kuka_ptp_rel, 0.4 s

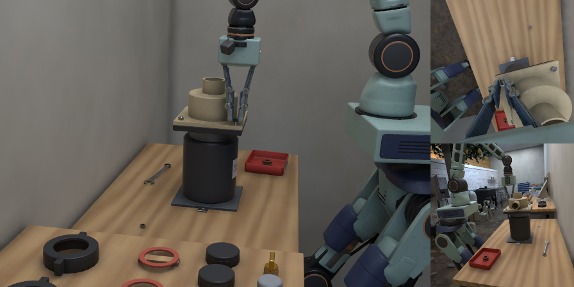R joints 9 11 13 124 -4 45 -74, 404 20 253, 0 0 -100, 99 -16 0, 12. Torso joints 354. Camera 507 1360 571, -4 -96 -28, -100 3 4

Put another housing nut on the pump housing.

PTP_REL {A1 -0.13, A2 0.90, A3 -0.09, A4 0.23, A5 -0.34, A6 -1.05, A7 0.30}
GRIP(0.1)
